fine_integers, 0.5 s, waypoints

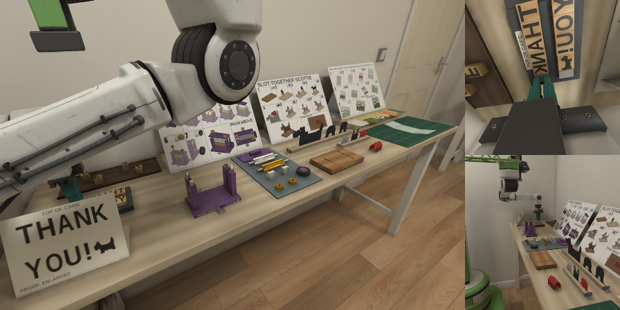R 658 311 47, 0 0 -100, -100 7 0, 9. Base. Camera 9 172 414, 76 -46 -46, -54 -84 -4
65836,31117,4654,-21400,22952,-5,922,0,0,0

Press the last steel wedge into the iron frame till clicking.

65872,31115,3968,-21482,22918,-97,6,25,13,2
